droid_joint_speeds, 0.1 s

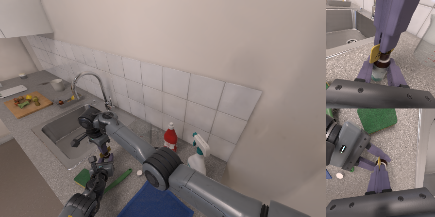R joints 71 -3 4 27 -31 -99 114, 720 -177 119, 0 0 -100, 99 15 0, 1. L joints 79 -7 -125 48 7 -17 -69, 722 -181 55, 74 -58 -34, -62 -78 0, 34. Torso joints 455. Base. Camera 219 -64 693, 54 -59 -60, -74 -67 0

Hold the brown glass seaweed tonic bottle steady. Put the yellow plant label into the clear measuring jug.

[0.00, 0.00, 0.00, 0.00, 0.00, 0.00, 0.00, 1.00, 0.00, 0.00, 0.00, 0.00, 0.00, 0.00, 0.00, 1.00, 0.000, 0.000, 0.000, 0.00]
